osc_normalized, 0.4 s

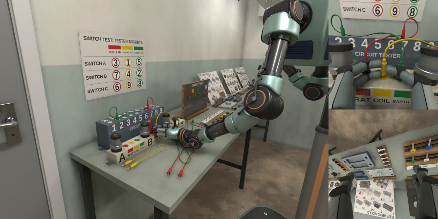R 425 -295 224, 42 -15 -89, -5 98 -19, 126, tips 0 -75 146, 12 74 147, -12 74 147. L 471 517 66, 93 35 1, 35 -93 0, 5, tips 0 12 130, 12 -10 131, -12 -10 131. Base. Camera -305 993 420, 79 -54 -28, -56 -83 1

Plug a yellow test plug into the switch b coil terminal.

[-0.005, -0.003, 0.001, 0.001, -0.003, 0.000, -1.00, 0.000, 0.000, 0.000, 0.000, 0.000, 0.000, 0.000, 0.000, 0.000, -0.012, -0.009, -0.052, 0.000, 0.000, 0.000, 1.00, 0.000, 0.000, 0.000, 0.000, 0.000, 0.000, 0.000, 0.007, -0.012, 0.000, 0.000, 0.000]
